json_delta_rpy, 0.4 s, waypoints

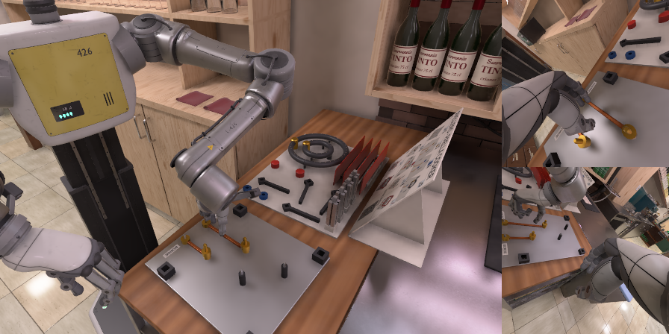R 564 -176 221, 0 0 -100, 64 77 0, 38, tips 14 24 134, 25 78 135, 6 78 135, -11 78 131. L 475 139 78, 1 0 -100, 95 -33 1, 36, tips 14 -25 134, 26 -77 136, 7 -77 135, -11 -43 72. Base. Camera 990 -165 676, -63 52 -58, 66 75 -5

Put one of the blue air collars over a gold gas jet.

{"right": {"position": {"x": 0.0, "y": 0.7, "z": 0.2}, "rotation": {"roll": -0.1, "pitch": 0.0, "yaw": 0.0}, "thumb": {"thumb_x": -0.2, "thumb_y": -0.3, "thumb_z": 0.0}, "index": {"index_x": 0.0, "index_y": 0.4, "index_z": 0.2}, "middle": {"middle_x": 0.0, "middle_y": 0.3, "middle_z": 0.0}, "ring": {"ring_x": 0.0, "ring_y": -0.1, "ring_z": 0.0}}, "left": {"position": {"x": -39.3, "y": 146.6, "z": -11.7}, "rotation": {"roll": 0.0, "pitch": 0.4, "yaw": 28.5}, "thumb": {"thumb_x": 0.3, "thumb_y": -0.1, "thumb_z": 0.0}, "index": {"index_x": 0.0, "index_y": -0.1, "index_z": 0.0}, "middle": {"middle_x": 0.0, "middle_y": -0.1, "middle_z": 0.0}, "ring": {"ring_x": 0.0, "ring_y": 0.1, "ring_z": 0.0}}, "base": {"forward": 0.0, "left": 0.1, "turn_left": 0.0}}
